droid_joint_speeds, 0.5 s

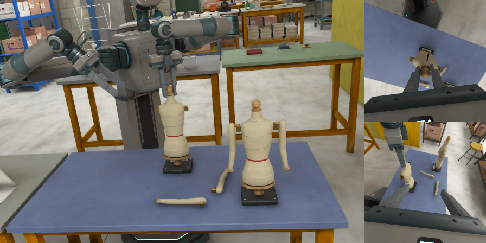R joints 83 96 -57 123 -61 72 -19, 452 -408 430, 43 51 -74, 77 -64 0, 108. L joints 103 -7 -82 91 -77 96 -99, 461 -181 350, 0 0 -100, 31 95 0, 32. Torso joints 677. Base. Camera 1615 -989 759, -75 56 -36, 62 77 -10

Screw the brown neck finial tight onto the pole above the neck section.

[0.00, 0.00, 0.00, 0.00, 0.00, 0.00, 0.00, 0.16, 0.04, 0.00, 0.02, -0.01, 0.03, 0.02, 0.08, 0.63, 0.000, 0.000, 0.000, 0.000]
